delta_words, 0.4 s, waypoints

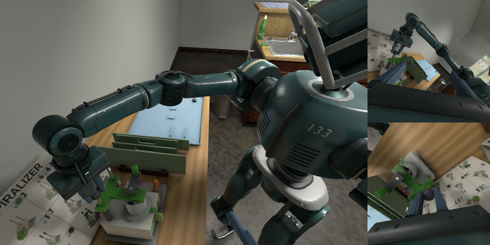R -221 454 237, 1 100 0, -59 0 -81, 26. L 23 292 74, -40 10 91, 82 -42 40, 110. Base. Camera 715, 1 66 75, 100 -1 0

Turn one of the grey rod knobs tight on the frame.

R left 2 away 1 cw 53 tipright 1 close 10 L left 1 B500500500
